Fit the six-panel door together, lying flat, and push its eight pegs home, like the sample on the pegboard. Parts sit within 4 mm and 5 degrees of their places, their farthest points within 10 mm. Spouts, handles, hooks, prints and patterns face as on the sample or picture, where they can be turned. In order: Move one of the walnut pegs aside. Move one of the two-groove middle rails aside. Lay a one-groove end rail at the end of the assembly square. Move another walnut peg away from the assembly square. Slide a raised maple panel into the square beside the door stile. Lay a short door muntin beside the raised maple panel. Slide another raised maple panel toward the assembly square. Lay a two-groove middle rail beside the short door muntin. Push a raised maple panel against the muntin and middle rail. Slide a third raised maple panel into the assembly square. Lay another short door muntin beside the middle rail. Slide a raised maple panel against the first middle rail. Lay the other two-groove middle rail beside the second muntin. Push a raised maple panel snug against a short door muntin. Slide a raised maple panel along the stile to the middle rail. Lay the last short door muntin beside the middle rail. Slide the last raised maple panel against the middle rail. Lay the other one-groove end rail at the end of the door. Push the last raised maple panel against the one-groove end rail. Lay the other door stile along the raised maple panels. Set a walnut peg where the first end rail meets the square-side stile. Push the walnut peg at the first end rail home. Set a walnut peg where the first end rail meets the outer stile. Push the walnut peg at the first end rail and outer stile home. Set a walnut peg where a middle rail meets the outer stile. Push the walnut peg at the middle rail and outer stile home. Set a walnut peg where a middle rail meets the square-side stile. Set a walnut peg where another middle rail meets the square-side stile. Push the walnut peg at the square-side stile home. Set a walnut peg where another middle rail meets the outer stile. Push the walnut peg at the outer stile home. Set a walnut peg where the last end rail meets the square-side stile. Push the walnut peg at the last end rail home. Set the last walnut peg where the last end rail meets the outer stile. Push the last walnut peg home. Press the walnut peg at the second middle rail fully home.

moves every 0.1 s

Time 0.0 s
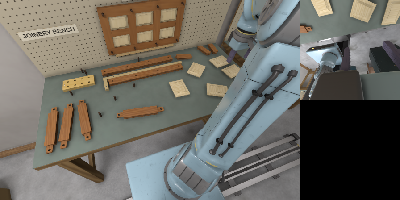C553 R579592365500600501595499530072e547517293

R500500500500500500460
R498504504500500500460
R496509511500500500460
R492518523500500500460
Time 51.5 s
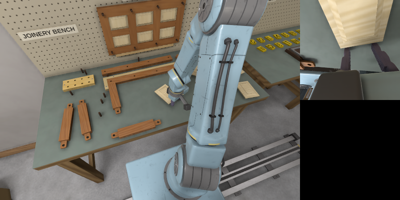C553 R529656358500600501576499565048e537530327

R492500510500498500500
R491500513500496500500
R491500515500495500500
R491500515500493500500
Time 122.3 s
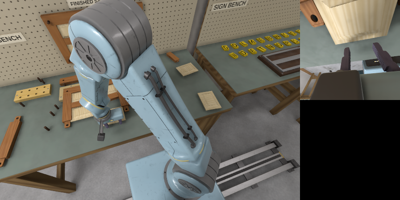C553 R450653325500600500595500531051e484530301

R500513501
R498508506
R496503513
R494500521
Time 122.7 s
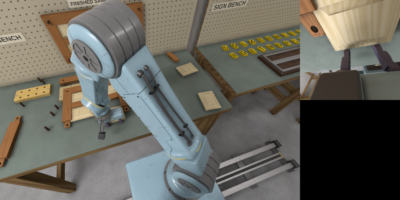C553 R449656329500600500595500530051e481533304

R492500526
R491500529
R491500527
R493500522
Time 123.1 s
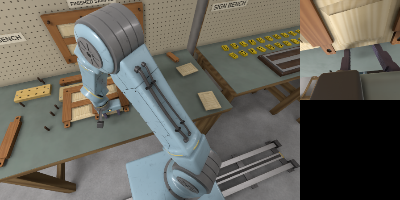C553 R446656340500600500595500531051e480537310

R495500515
R497500508
hold
hold
hold
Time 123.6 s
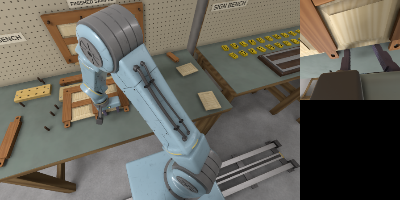C553 R445656343500600500595500531051e480538312

R501494497
R502486494
R504477495
R507472499
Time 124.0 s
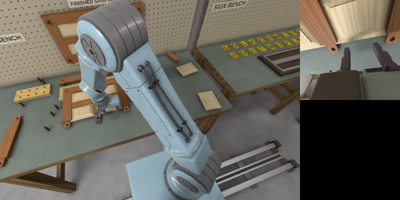C553 R446650342500600501595500530051e483534309

R519478502500501500500
R533488503
R547496505500501500500
R556499506500502500500
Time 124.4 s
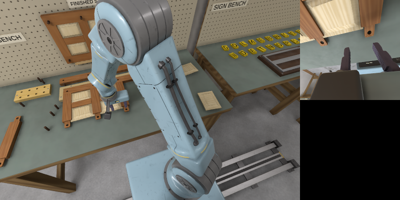C553 R459644343499600501596500529051e494528307

R560500506
R559500506499501500500
R559500506500502500500
R559500506500502500500
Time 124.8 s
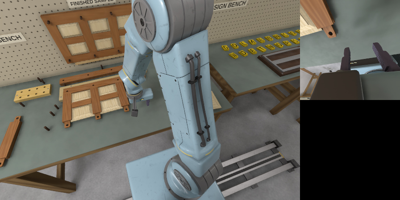C553 R482644345499600500596501527051e508523308

R559500506500502500500
R560500507
R560500506500502499500
R559500505
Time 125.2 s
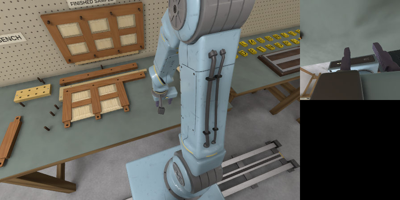C553 R512644348499600501597501524051e521521309

R558500503500502500500
R560500501
R560500497500502500500
R559500495
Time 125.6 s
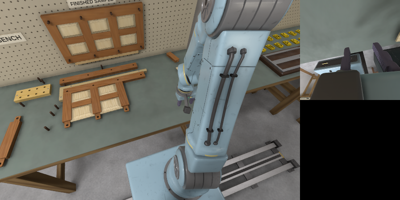C553 R538644348499600501598501521051e534521310

R559500493500502499500
R559501492500502499500
R555505492500502500500
R549509494
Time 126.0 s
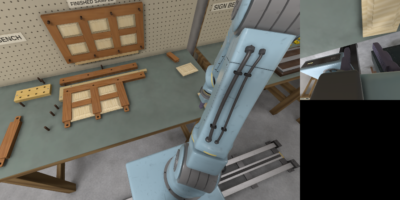C553 R564645344499600501598501519051e547522310

R536511498
R522510499
R510506500
hold
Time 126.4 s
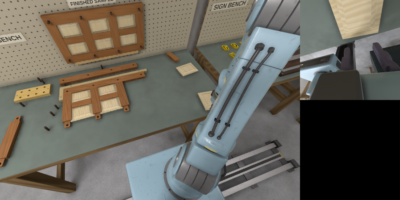C553 R575649343499600500598501518051e555525313

hold
hold
R500507501
R501514502500501499500
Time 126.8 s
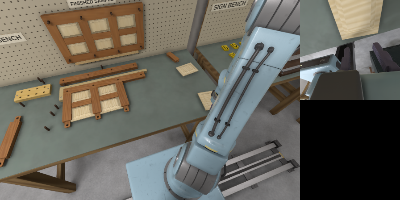C553 R575650344500600501598500518051e555525314

R501518502
R500516502
R499510505
R498503510500499500500
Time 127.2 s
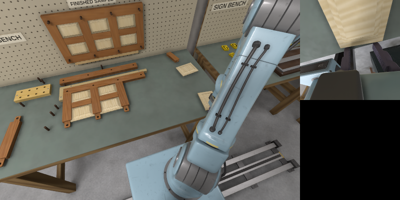C553 R575656345500600500598500518051e558529320

R500500514500494500500
R503500518500488500500
R505500521500482500500
R505500524500478500500
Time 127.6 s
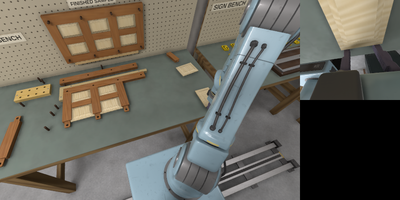C553 R576656352500600500594500534051e559531323

R504500526500475500500
R501500525500475500500
R499500524500477500500
R498500522500479500500
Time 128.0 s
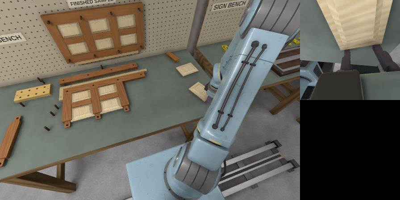C553 R577656362500600500578500563051e561534327

R496500518500483500500
R495500514501487500500
R495500512501489500500
R494500512500489500500
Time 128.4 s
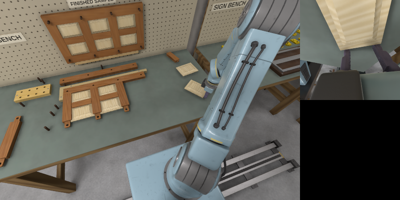C553 R576656370501600500559499581051e562536329

R491500514500488501500
R488500516500485500500
R483500518500483500500
R476500521500482500500
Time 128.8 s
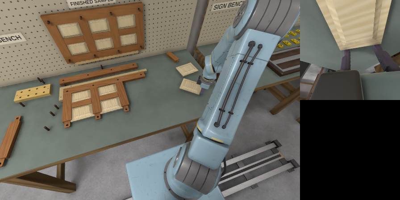C553 R570656377500600500539500592051e561538332

R471500520500482500500
R466500518500483500500
R463500515500485500500
R461500513500486500500
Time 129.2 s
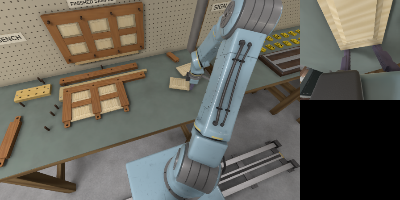C553 R556656386501600500515500599051e555540337

R462500510500488500500
R463500507500491500500
R463500505500492500500
R461500504500492501500
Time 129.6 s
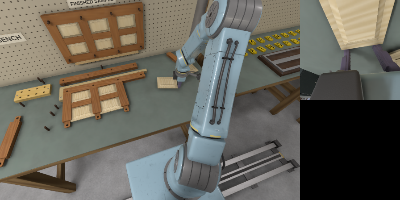C553 R539656389501600500499500600051e546541340

R459500502500492501500
R457500501500492500500
R457500499500492500500
R458500498500493500500
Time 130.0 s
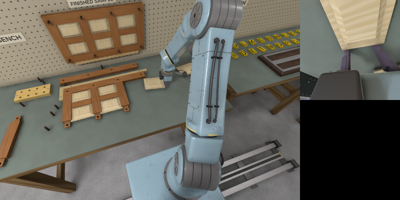C553 R520656390500600500487500599051e537541342

R457499497500493500500
R458500497500492500500
R467500497500492500500
R476500497500493500500
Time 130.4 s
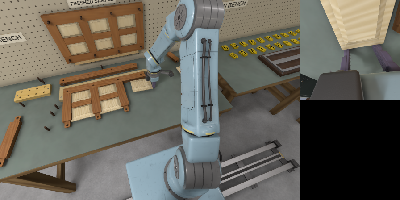C553 R503656389501600500475500597051e528542343

R481500497500495500500
R483500497500497500500
R484500496
R486500495
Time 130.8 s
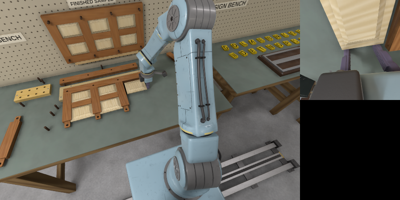C553 R495656387501600500470500595051e523543343

R491500497
hold
hold
hold
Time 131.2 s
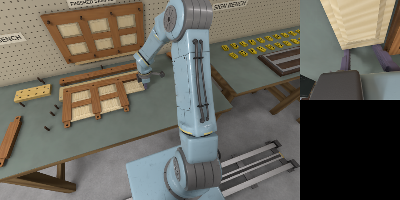C553 R493656387501600500470500595051e522543343

R502492500
R503483501
R504476504500502501500
R505475509500505501500
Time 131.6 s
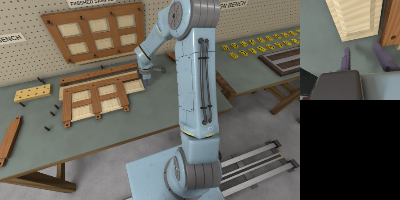C553 R494648388500600500472500596051e524540340

R512482519500511501500
R519492531500518502500
R526499542499525502500
R529501548500529502500
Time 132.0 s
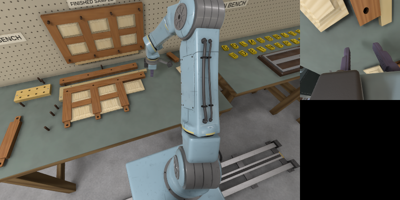C553 R504645403497600500503500600051e528542343

R530501550501529503500
R531500549501529503500
R530500549501530503500
R530500550501530502500
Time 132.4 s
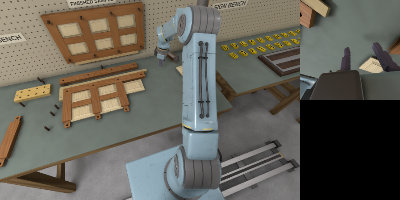C553 R517645425493600503547500588051e533552352

R531500550502529502500
R530501549502528502500
R529503547502526502500
R525505542502521501500
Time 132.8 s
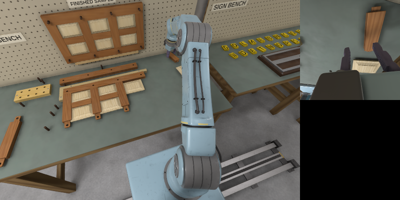C553 R531645445493599508578500563051e535567362

R518507530502513500500
R511508519501505500500
R505505509
hold
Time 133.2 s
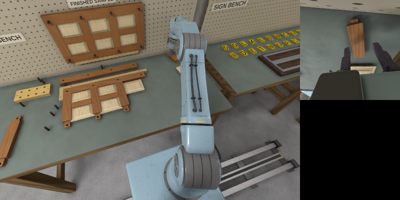C553 R535648452493599510583500556051e537579368

hold
R500506500
R499513500
R500514500
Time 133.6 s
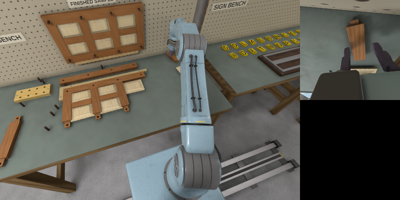C553 R535651452493599510583500556051e537580368

R501510501
R502505501
hold
hold
hold
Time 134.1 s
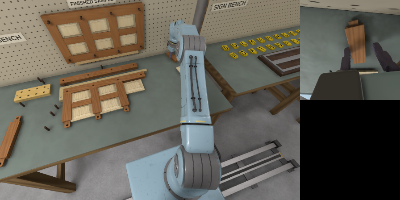C553 R535653452493599510583500556051e537582369

R500500500500500500460
R500500500500500500460
R500500500500500500460
R500500500500500500460
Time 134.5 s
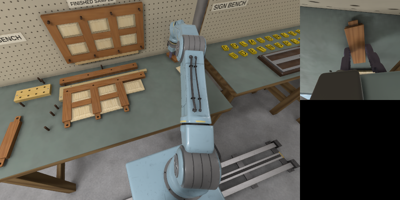C553 R535653453493599510583500556034e537582369

R500500500500500500490
R500500500500500500490
R500500500500500500490
hold
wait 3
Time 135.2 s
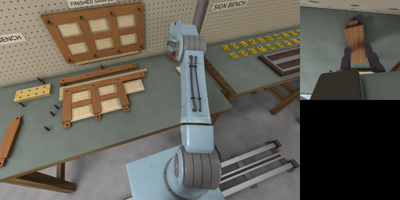C553 R535653452493599510583500556033e537582369

R500491500
R499482499
R496474494500497500500
R492473487500494500500
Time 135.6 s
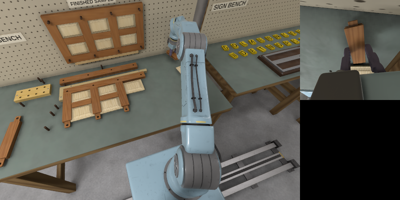C553 R534647451493599510582500558033e537577367

R485481475500488500500
R478492464500483500500
R473498456500479500500
R470499451500477500500
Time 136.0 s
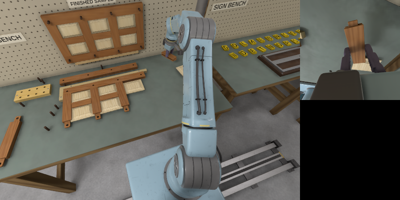C553 R525642437491599509566499575033e536560358

R469499448499475500500
R468499447499475500500
R468500447499475500500
R469500448500475500500
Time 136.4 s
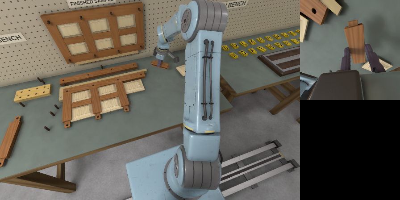C553 R511641414489599504533499594033e534546347

R469500448500475500500
R469500448499475500500
R468500448499475500500
R469500448499475500500
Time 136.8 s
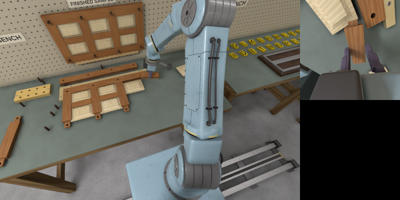C553 R497642392488599500495500600033e531537337

R471504450500479500500
R473510455500484501500
R479512465499491501500
R487511478499497500500
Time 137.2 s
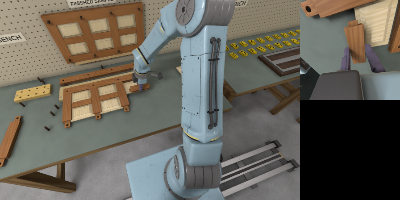C553 R486645372488599497471500596033e526533333

R493507488500499500500
hold
R500500500
hold
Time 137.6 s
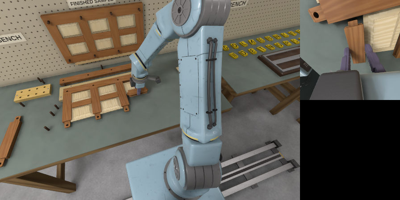C553 R484647369488599497470500595033e524533332

hold
R500504500
R500511501
R501515501
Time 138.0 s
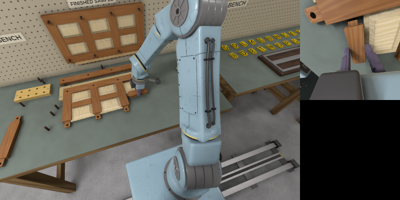C553 R484650370488599496470500595033e524535334

R501514500
R496510501
R490504504
R489500508
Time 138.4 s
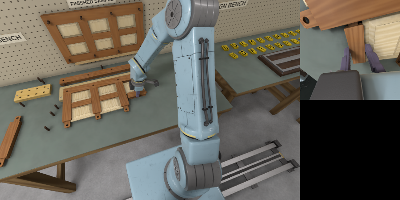C553 R481653371489599496470500595033e522537337

R491500512
R494500511
hold
hold
